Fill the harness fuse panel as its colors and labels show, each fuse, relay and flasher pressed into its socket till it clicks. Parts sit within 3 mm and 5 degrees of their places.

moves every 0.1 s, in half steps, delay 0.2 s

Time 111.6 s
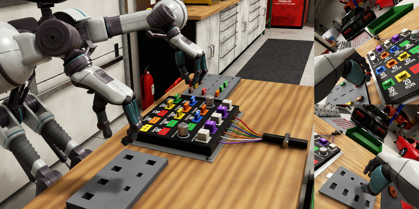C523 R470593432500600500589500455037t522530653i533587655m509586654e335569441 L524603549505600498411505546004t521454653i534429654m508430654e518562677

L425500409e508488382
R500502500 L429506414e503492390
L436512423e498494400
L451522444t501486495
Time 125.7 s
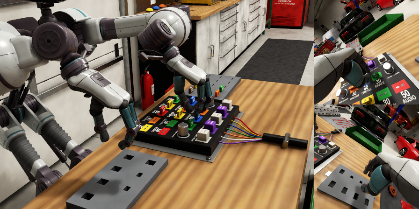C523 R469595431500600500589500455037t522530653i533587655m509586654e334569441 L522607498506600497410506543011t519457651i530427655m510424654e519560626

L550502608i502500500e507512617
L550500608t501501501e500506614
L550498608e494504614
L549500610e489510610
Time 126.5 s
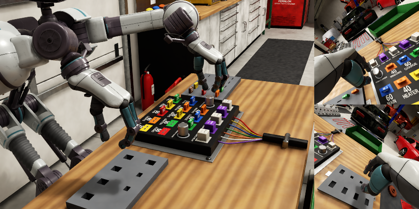C523 R469594431500600500589500455037t522530653i533587655m509586654e334569441 L543605542505600497411506545015t521460653i533424655m509424654e519563672

L549506606e467514599
L544514597500502500500e465512588
L536528583
L524534552
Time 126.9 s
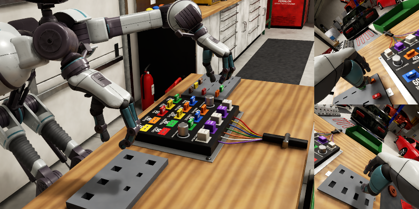C523 R469595431500600500590500455037t522530653i533587655m509586654e335569441 L553606564505600497411506545015t521460653i533424655m509424654e513566693

L512532523
L504522505
L500512500
hold
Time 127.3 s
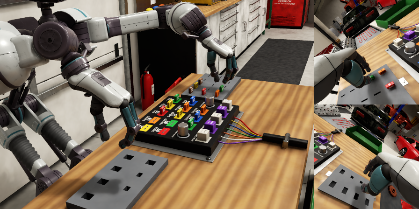C523 R469595432500600500589500455037t522530653i533587655m509586654e334569441 L558612576505600497411506546015t521460653i533424655m509424654e509569704

L500502500
hold
hold
hold
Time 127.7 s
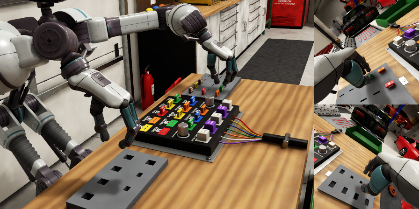C523 R469595431500600500589500455037t522530653i533587655m509586654e334569441 L558613576505600497411506546015t521460653i533424655m509424654e509570704

L502512499
L502524499
L502530499
L500522500498500501500t501498500i500502500m500502500
L500514500t501495500i500505500m500505500
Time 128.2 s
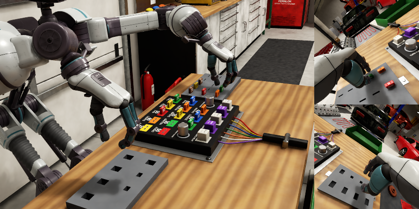C523 R469595431500600500589500455037t522530653i533587655m509586654e334569441 L559616575505600497411505546015t521460653i533424655m509424654e509571704

Lt500495500i500505500m500505500
L500504500t500495500i500506500m500505500
L500498500t500498500i500506500m500505500
L500484500t500497499i500502499m500502499
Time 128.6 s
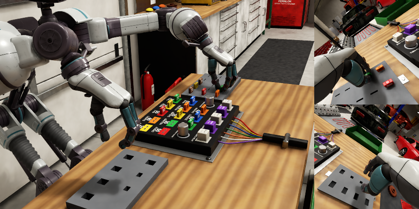C523 R469595431500600500589500455037t522530653i533587655m509586654e334569441 L559619575504600497411505546008t522456653i534428655m509428655e509572704

L498462497t501490497i499504498m500503498e502482493
L488438484t502483494i498505497m499505496e507472482
L478424467t502482494i498507497m499507496e513468468
L460434440i499508497e522470446
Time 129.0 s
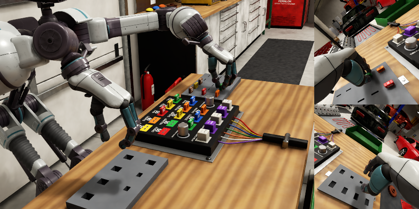C523 R469595431500600500589500455037t522530653i533587655m509586654e334569441 L559616575504600497411505546005t521456654i534431655m509430655e509571704

L446460420i499509497m499508497e528472430
L438482409
L435492406502500499500
L434504407e527486405
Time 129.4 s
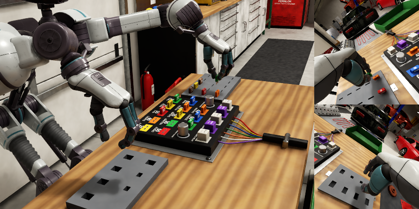C523 R469595431500600500589500455037t522530653i533587655m509586654e335570441 L551604565504600497411505546004t521454653i534430654m509430654e513565694

L434500404e523484401
L435498406e519482401
L435502406e517492398
L437500405e512490399
